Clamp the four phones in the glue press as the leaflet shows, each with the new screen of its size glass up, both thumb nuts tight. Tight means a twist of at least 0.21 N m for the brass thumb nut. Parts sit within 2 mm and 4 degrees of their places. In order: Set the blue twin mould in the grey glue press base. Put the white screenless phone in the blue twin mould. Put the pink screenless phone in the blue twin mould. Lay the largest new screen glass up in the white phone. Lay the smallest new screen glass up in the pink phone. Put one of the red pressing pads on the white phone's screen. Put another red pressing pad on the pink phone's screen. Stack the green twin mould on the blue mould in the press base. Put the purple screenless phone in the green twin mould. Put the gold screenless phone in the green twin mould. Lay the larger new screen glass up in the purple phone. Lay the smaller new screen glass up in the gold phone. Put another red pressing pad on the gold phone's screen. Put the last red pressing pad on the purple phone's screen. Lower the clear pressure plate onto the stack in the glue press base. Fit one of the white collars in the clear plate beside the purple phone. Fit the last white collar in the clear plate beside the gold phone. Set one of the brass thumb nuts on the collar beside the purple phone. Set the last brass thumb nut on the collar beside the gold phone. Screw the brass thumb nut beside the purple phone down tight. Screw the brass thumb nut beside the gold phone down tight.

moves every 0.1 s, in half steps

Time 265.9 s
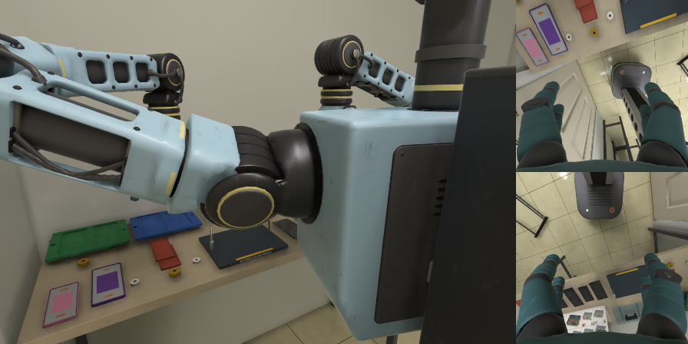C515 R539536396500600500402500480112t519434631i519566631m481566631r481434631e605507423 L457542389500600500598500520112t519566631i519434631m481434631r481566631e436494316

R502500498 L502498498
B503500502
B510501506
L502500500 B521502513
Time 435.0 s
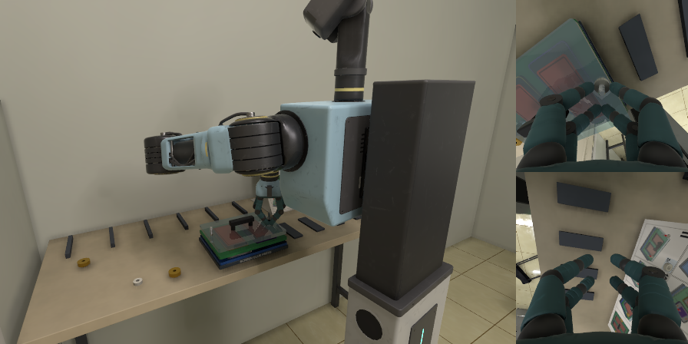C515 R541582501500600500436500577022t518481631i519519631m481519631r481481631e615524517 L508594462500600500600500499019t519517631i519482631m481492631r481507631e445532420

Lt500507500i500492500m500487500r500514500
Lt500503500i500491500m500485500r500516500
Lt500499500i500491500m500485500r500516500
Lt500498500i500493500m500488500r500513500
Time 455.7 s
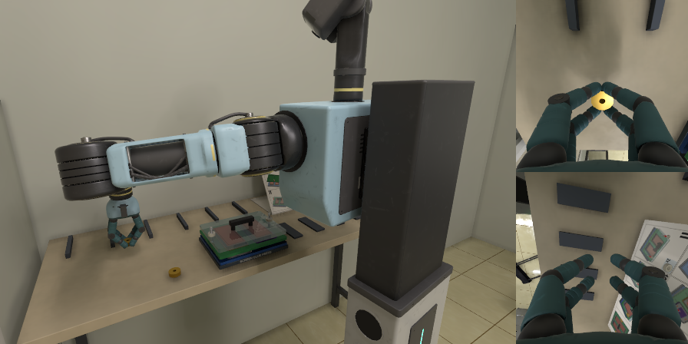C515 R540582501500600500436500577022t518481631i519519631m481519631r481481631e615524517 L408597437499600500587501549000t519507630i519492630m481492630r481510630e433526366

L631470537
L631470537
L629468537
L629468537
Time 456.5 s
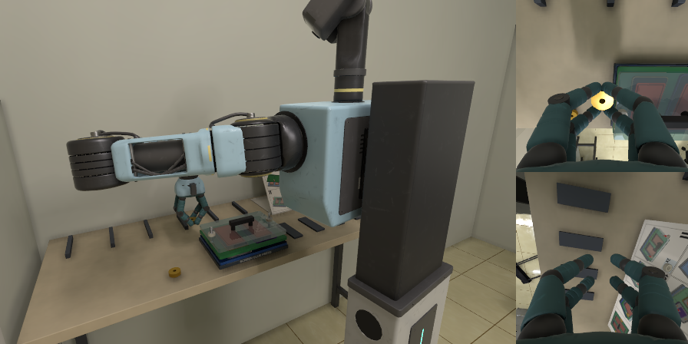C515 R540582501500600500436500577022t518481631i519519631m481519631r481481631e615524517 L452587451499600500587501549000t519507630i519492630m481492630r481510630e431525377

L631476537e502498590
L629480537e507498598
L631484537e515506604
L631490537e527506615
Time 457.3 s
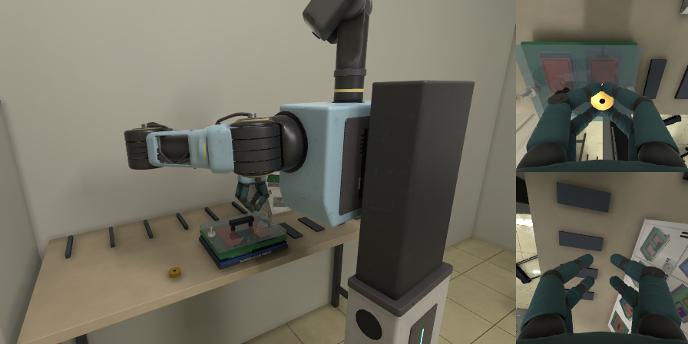C515 R541582501500600500436500577022t518481631i519519631m481519631r481481631e615524517 L497583464499600500587501549000t519507630i519492630m481492630r481510630e440526414

L583504522
L550502513
L524500505
hold
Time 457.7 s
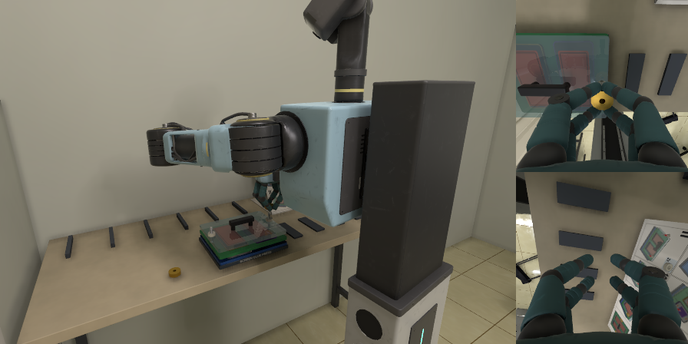C515 R541582502500600500436500577022t518481631i519519631m481519631r481481631e615524517 L508584467500600500587501549000t519507630i519492630m481492630r481510630e446527423

hold
hold
hold
hold
L498500498
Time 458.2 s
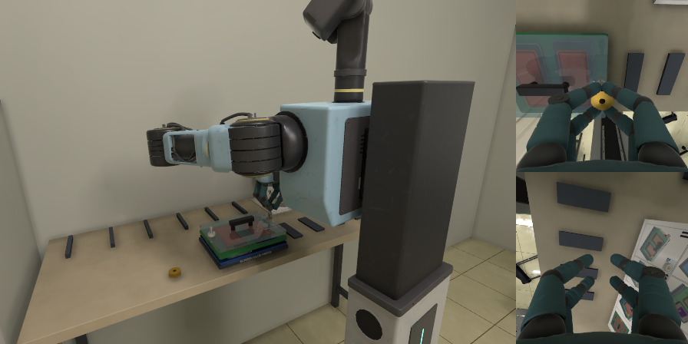C515 R541582501500600500436500577022t518481631i519519631m481519631r481481631e615524517 L508584467500600500587500549000t519507630i519492630m481492630r481510630e446527423

L496500498
hold
hold
hold
L500504496
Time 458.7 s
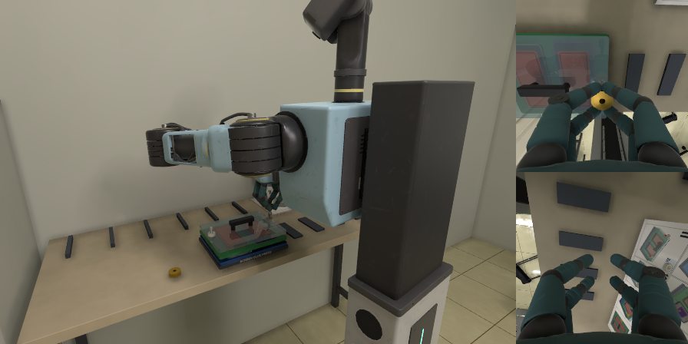C515 R541582501500600500436500577022t518481631i519519631m481519631r481481631e615524517 L508584467500600500587500549000t519507630i519492630m481492630r481510630e446527423

L500508496
L500510496
L500510498
L500510498
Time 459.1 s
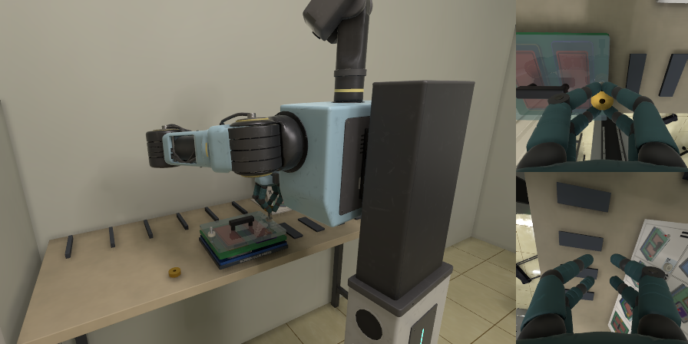C515 R541582501500600500436500577022t518481631i519519631m481519631r481481631e615524517 L508586467500600500587500549000t519507630i519492630m481492630r481510630e446528423

L500508498
L500506498
L500506498
L500506498
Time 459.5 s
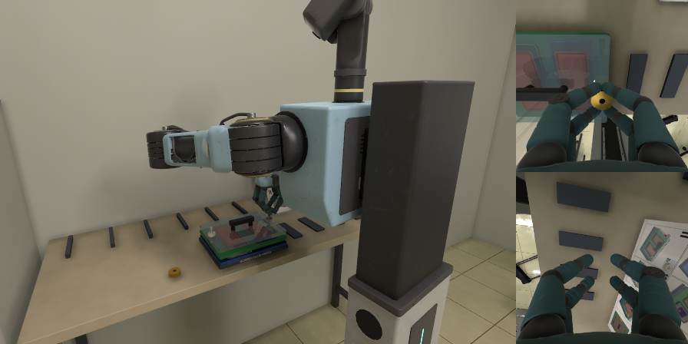C515 R541582501500600500436500577022t518481631i519519631m481519631r481481631e615524517 L508587467500600500587500549000t519507630i519492630m481492630r481510630e446529423

L500506498
hold
hold
hold
L500506498
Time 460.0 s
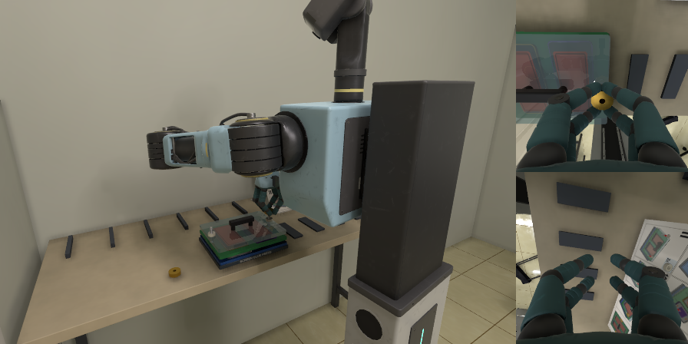C515 R541582501500600500436500577022t518481631i519519631m481519631r481481631e615524517 L508588467500600500587500549000t519507630i519492630m481492630r481510630e446529423

L500512498
L500514496
L500514496
hold
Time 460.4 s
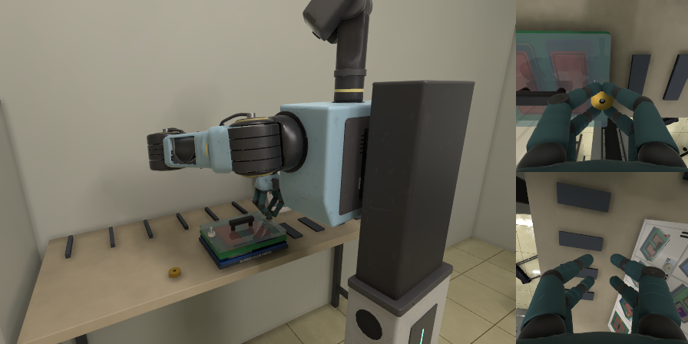C515 R541582501500600500436500577022t518481631i519519631m481519631r481481631e615524517 L508590467500600500587500549000t519507630i519492630m481492630r481510630e446530423

hold
L502502498
hold
hold
L500498498
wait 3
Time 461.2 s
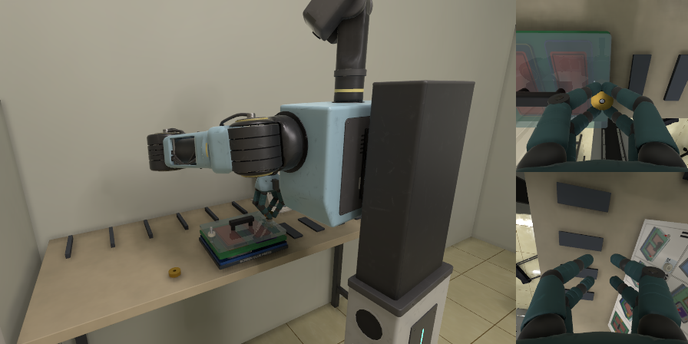C515 R541582501500600500436500577022t518481631i519519631m481519631r481481631e615524517 L508590467500600500587500549000t519507630i519492630m481492630r481510630e446530423

L500500498i500508496
Lt499498499i500505498m500505498r500494498
Lt499505501i500497500m500497500r500502500
Lt499511501i500490501m500491501r500508501
Lt499512501i500489501m500490501r500509501
Lt500510501i500489501m500489501r500510501
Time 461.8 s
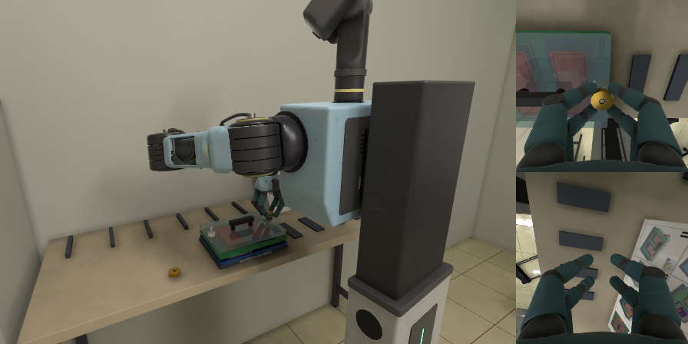C515 R541582501500600500436500577022t518481631i519519631m481519631r481481631e615524517 L508590467500600500587500549018t518518631i519484631m481484631r481516631e446530423

Lt500504501m500494501r500507501
Li500498500m500498500r500502500
Lt500499500i500501500
Lm500501500
L502500498r500499500
R488500486500488500500
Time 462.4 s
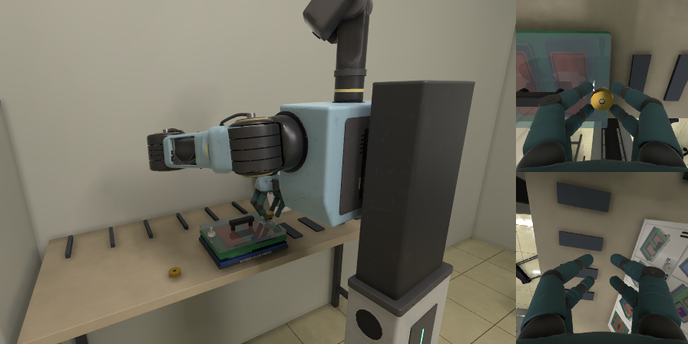C515 R541582501500600500436500577022t518481631i519519631m481519631r481481631e615524517 L508590467500600500587500549022t518519631i519481631m481481631r481520631e446530423

R475500471500472500500 L500496498
R463502459500458500500 L494474494500498500500
R459502453500454500500 L484448488
R459502453500452500500 L459438471500492500500
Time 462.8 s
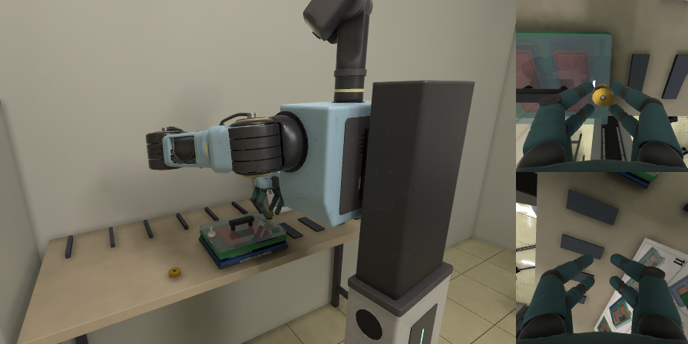C515 R535583496500600500422500563022t518481631i519519631m481519631r481481631e608525519 L507587467500600500587500550022t518519631i519481631m481481631r481519631e445529422

R459502453500452500500 L431444452500486500500
R459500453500452502500 L408464436500480500500
R457500453500454502500 L394484427500478502500
R457502453500454500500 L390500421498476502500
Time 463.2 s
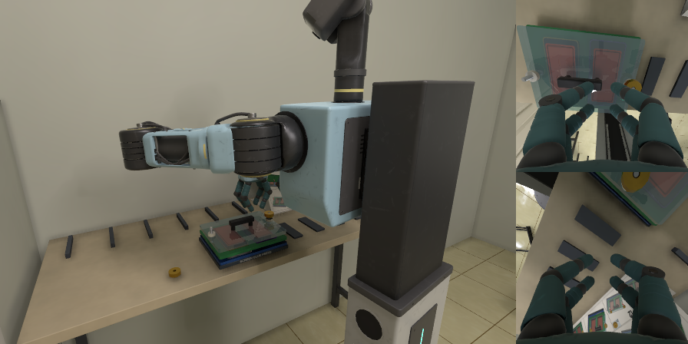C515 R529583489500600500409500541022t518481631i519519631m481519631r481481631e597526520 L495580459500600501582499557022t518519631i519481631m481481631r481519631e436525406

R459502453500454500500 L392506421498476502500
R461502453500452500500 L394510419498476500500
R461502455500452502500 L396514417498478500500
R461502455500454502500 L398520415498478500500
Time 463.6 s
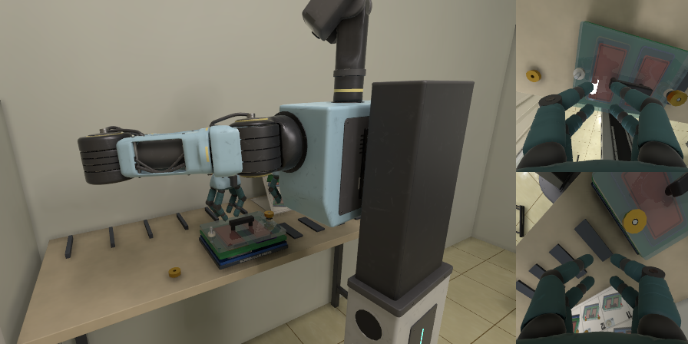C515 R521583480500600500400500510022t518481631i519519631m481519631r481481631e586527520 L474581444500600501572499569022t518519631i519481631m481481631r481519631e431524380

R461502455500454502500 L402528415498478502500
R461502455500454500500 L406540416498476502500
R461502455500452500500 L410550418498476502500
R461502455500454500500 L416560420498478502500
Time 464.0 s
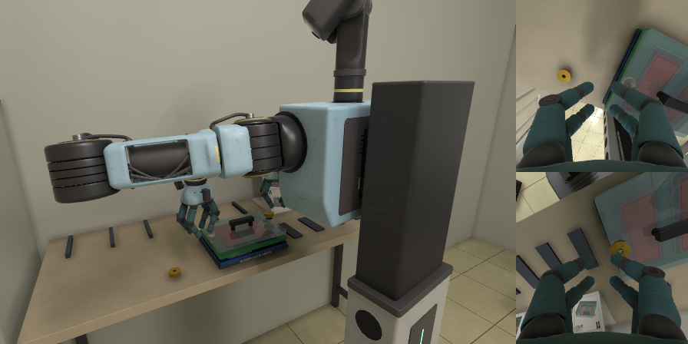C515 R513584473501600500402501482022t518481631i519519631m481519631r481481631e575527517 L457587430501600501562499578022t518519631i519481631m481481631r481519631e436524357

R463502457500456502500 L424568426498478502500
R475500469500468502500 L438564436500480502500
L453554451500484502500
L473534469
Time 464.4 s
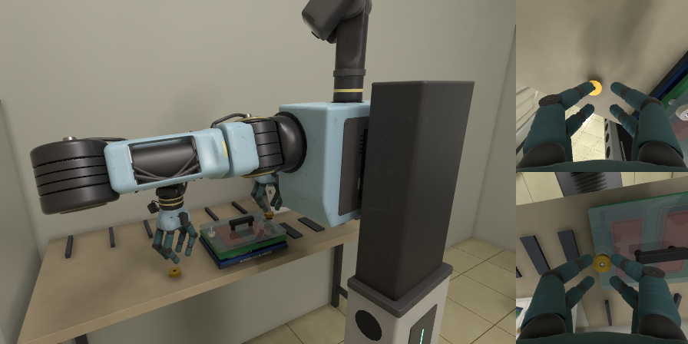C515 R508584467500600500408500461022t518481631i519519631m481519631r481481631e567527515 L445599419501600500552499585022t518519631i519481631m481481631r481519631e441522345

L488516486
hold
hold
hold
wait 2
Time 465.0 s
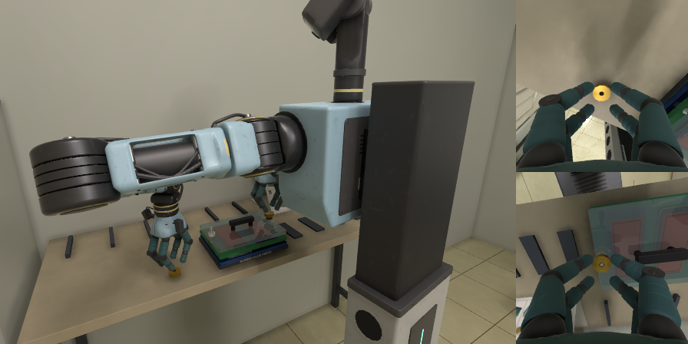C515 R508584467500600500408500461022t518481631i519519631m481519631r481481631e568527515 L443601417500600500551500586022t518519631i519481631m481481631r481519631e442522344

R504500502 L506498502
hold
hold
hold
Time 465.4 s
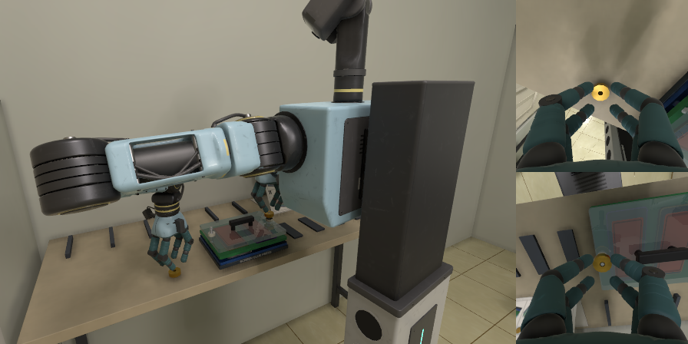C515 R508584467500600500408500461022t518481631i519519631m481519631r481481631e568527515 L444601417500600500551500586022t518519631i519481631m481481631r481519631e442522344

R504510500 L504512496
R502522498 L506526494
R502532498 L506538494
R502532498 L504536496
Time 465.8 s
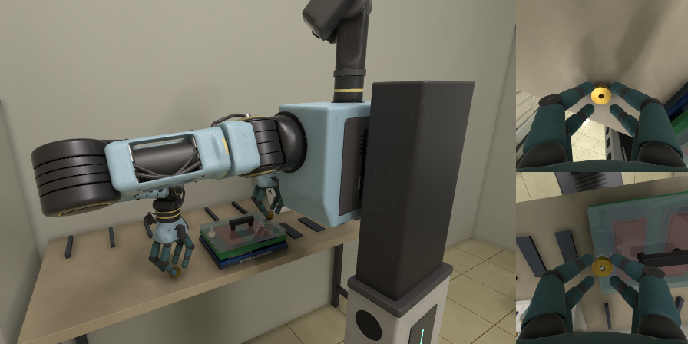C515 R508588467500600500408500461022t518481631i519519631m481519631r481481631e568529515 L444606416500600500551500586022t518519631i519481631m481481631r481519631e442523345

R504522500 L502526498
hold
hold
Rt500505500i500495500m500495500r500505500 Lt500495500i500505500m500505500r500496500
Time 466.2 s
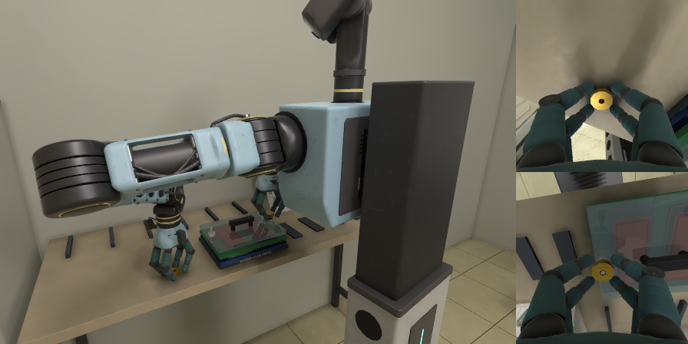C515 R508590467500600500408500461022t518481631i519519631m481519631r481481631e568530515 L444608416500600500551500586022t518519631i519481631m481481631r481519631e441524346

hold
Rt500505500i500495500m500495500r500505500 Lt500494500m500505500r500495500
Rt500505500i500495500m500495500r500505500 Lt500494500i500505500m500505500r500495500
Rt500505500i500495500m500495500r500505500 Lt500494500i500505500m500505500r500495500
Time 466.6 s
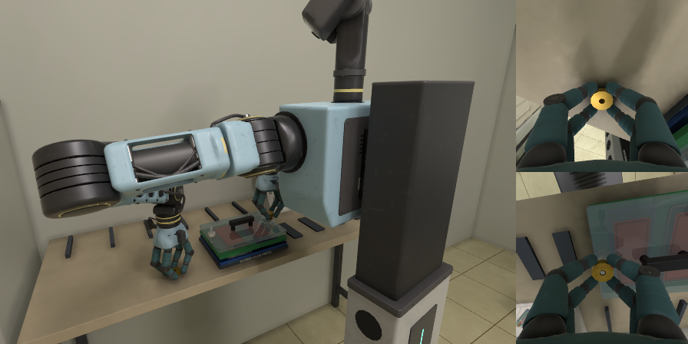C515 R508590467500600500408500461010t518488631i519514631m481514631r481486631e568530515 L444608416500600500551500586009t518512631i519487631m481486631r481514631e441524346

Rt500505500i500494500m500494500r500505500 Lt500494500i500505500m500503500r500495500
Rt500505500i500494500m500494500r500500499 Lt500499500i500502500m500500499r500501500
Rt500506499i500493499m500493499r500500499 Lt500497498i500505498m500506497r500495498
Rt500506500i500493499m500492499 Lt500494497i500510496m500512495r500490496
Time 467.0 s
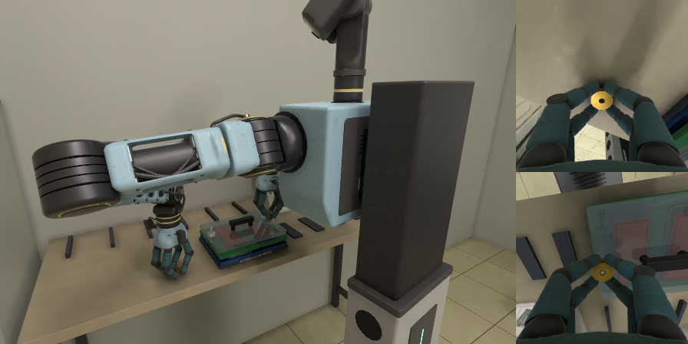C515 R508590467500600500408500461002t519492632i519510632m481511632r481487631e568530515 L444608416500600500551500586004t519510631i519489631m481487631r481513631e441524346

Rt500504498i500493497m500493497r500507498 Lt500495497i500508496m500510496r500491496
Rt500507497i500489495m500488495r500512496 Li500506497m500509497r500492497
Rt500509495i500485493m500484492r500516494 Li500504498r500492497
Ri500486494m500485493r500514495 Lr500492497
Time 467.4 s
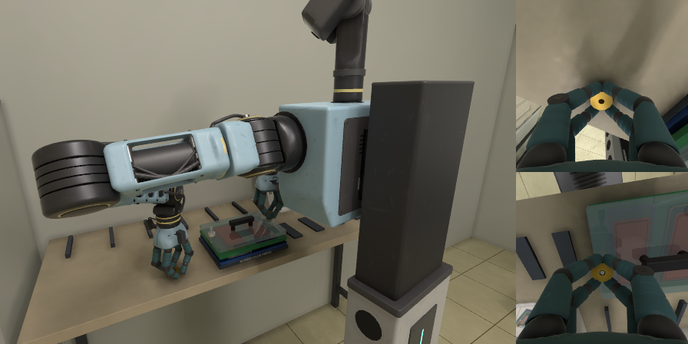C515 R508590467500600500408500461000t519494631i519508631m481509632r481491630e568530515 L444608416500600500551500586000t519507630i519492629m481489631r481512631e441524346

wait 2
Lm500509496r500491496
hold
R502500500 Lm500510496
Lt500497499r500490496
hold
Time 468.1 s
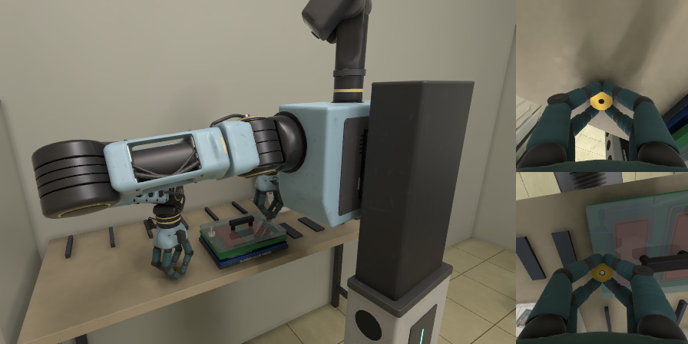C515 R508590467500600500408500461000t519494630i519508631m481509631r481492630e568530515 L444608416500600500551500586000t519507630i519492629m481489631r481512630e441524346

Li500504498
R504502500
Li500505498m500510496
hold
L504494500t499496499m500511495r500489495
L506478502
L508458506r500488495
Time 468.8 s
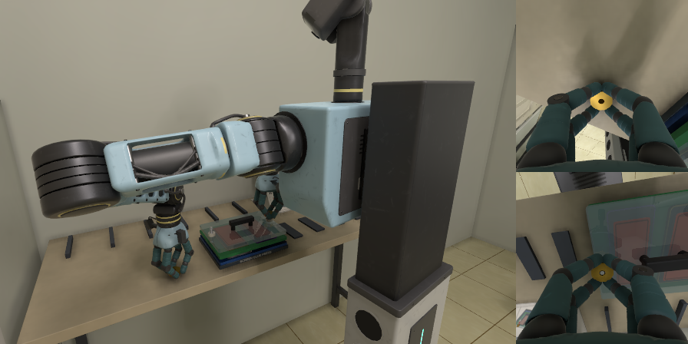C515 R508590467500600500408500461000t519494630i519508631m481509631r481492630e568530515 L444607416500600500551500586000t519507630i519492629m481489631r481512630e441523345

L516434516i500506498
L521416525
L531404537
L539406547
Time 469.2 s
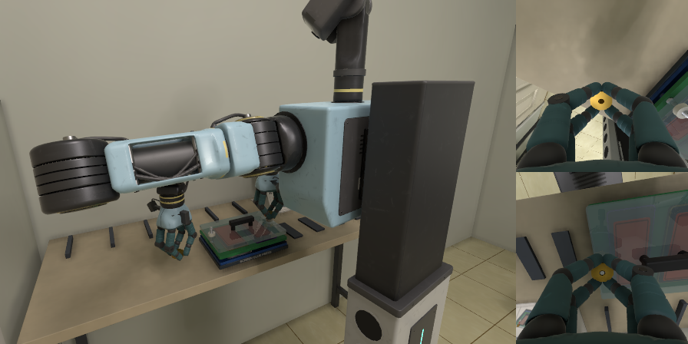C515 R508590467500600500408500461000t519494630i519508631m481509631r481492630e568530515 L447594420500600501551500586000t519507630i519492630m481489631r481512630e441522346

L550422561
L560444574e458504591
L566470584e457502609
L566490584e465506617
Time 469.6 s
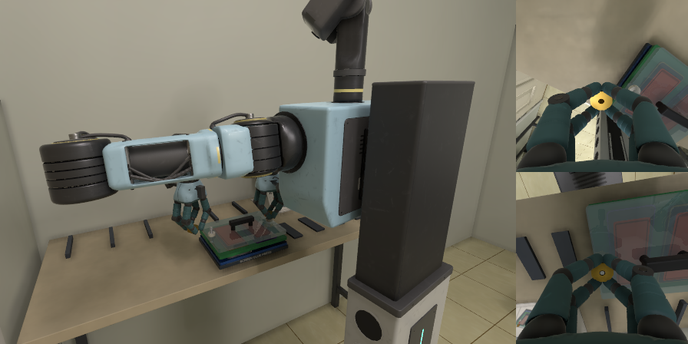C515 R508590467500600500408500461000t519494630i519508631m481509631r481492630e568530515 L456583432500600500551500586000t519507630i519492630m481489631r481512630e435523359

L558500570
L547504555
L529502533
hold
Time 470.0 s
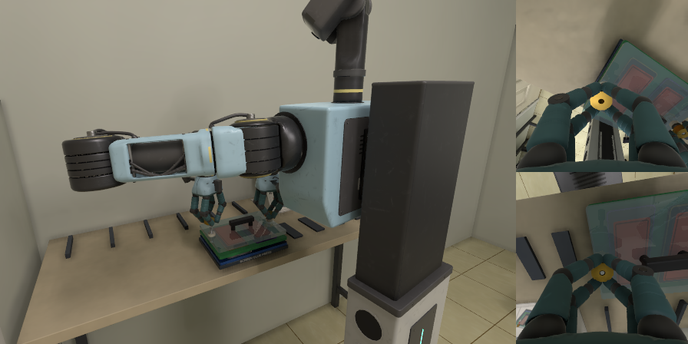C515 R508590467500600500408500461000t519494630i519508631m481509631r481492630e568530515 L464584443500600500551500586000t519507630i519492630m481489631r481512630e432524374

hold
hold
L502498502
L500498504
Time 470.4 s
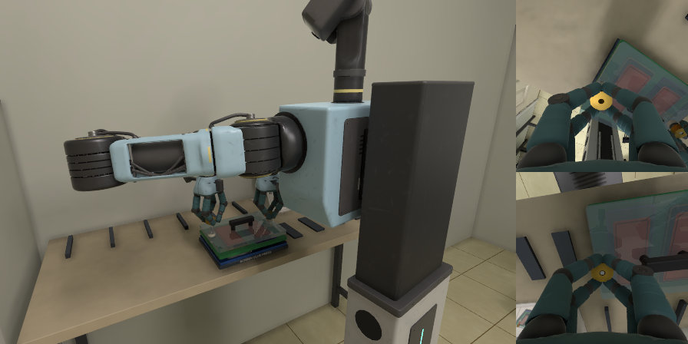C515 R508590467500600500408500461000t519494630i519508631m481509631r481492630e568530515 L465584443500600500551500586000t519507630i519492630m481489631r481512630e431524375

L500502504
L500506502
L502508500
L502508498
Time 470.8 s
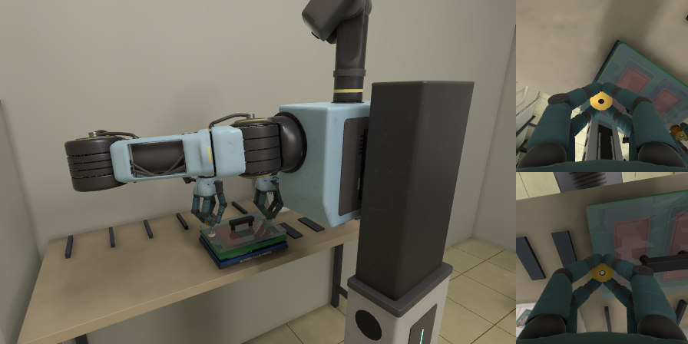C515 R508590467500600500408500461000t519494630i519508631m481509631r481492630e568530515 L464585444500600500551500586000t519507630i519492630m481489631r481512630e431525375

L502506498
L502506500
L502506500
L504506500
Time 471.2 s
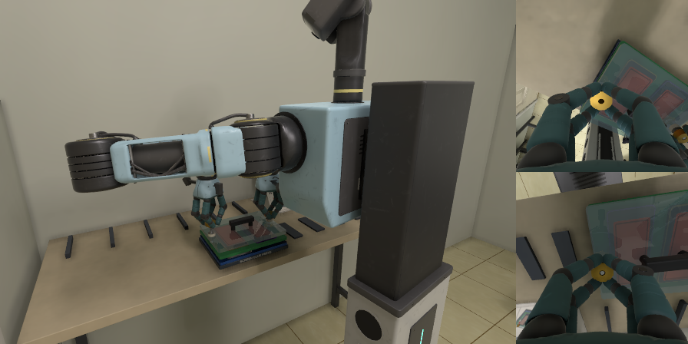C515 R508590467500600500408500461000t519494630i519508631m481509631r481492630e568530515 L464586443500600500551500586000t519507630i519492630m481489630r481512630e432525375

hold
hold
L504498498
L504494498
L504494496
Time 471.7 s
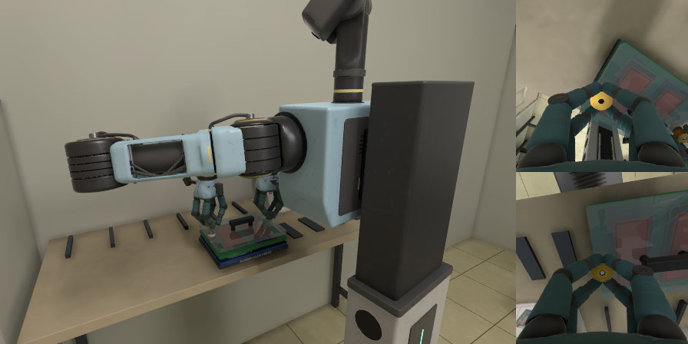C515 R508590467500600500408500461000t519494630i519508631m481509631r481492630e568530515 L464586443500600500551500586000t519507630i519492630m481489630r481512630e432525375

L504496496
L504500496
L504502498
L504504500
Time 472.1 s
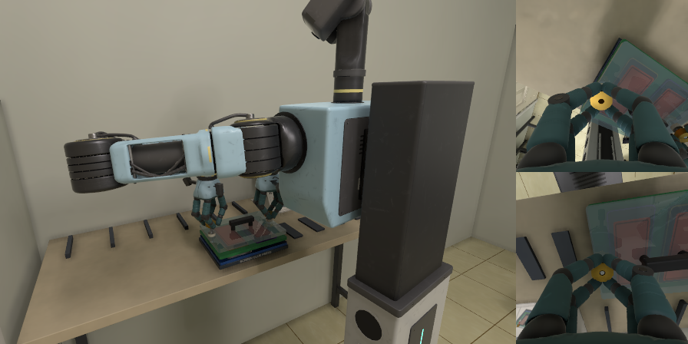C515 R508590467500600500408500461000t519494630i519508631m481509631r481492630e568530515 L465586443500600500551500586000t519507630i519492630m481489630r481512630e432525374

L504504500
L504506500
hold
L502504500
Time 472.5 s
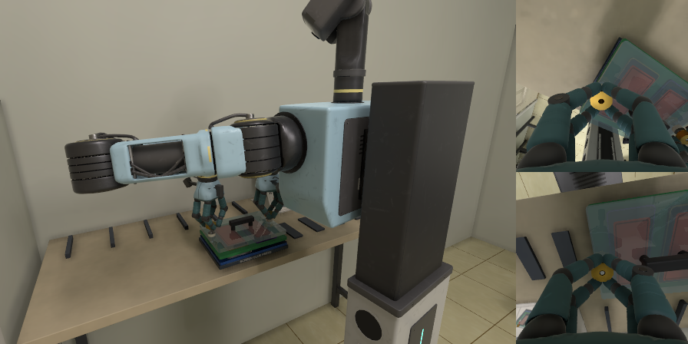C515 R508590467500600500408500461000t519494630i519508631m481509631r481492630e568530515 L465588443500600500551500586000t519507630i519492630m481489630r481512630e432526374

hold
hold
hold
L504498500500454500500
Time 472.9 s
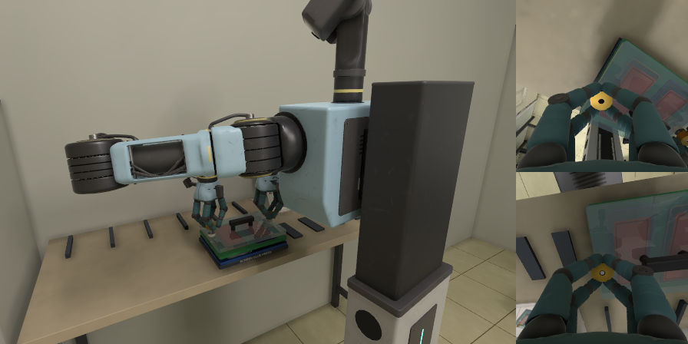C515 R508590467500600500408500461000t519494630i519508631m481509631r481492630e568530515 L465588443500600500550500586000t519507630i519492630m481489630r481512630e432526374

L504500498500410500500t499497499i501505498m501511496r501488495
L504500498500378500500
L502500498500370500500e502500504
L502500500500368500500
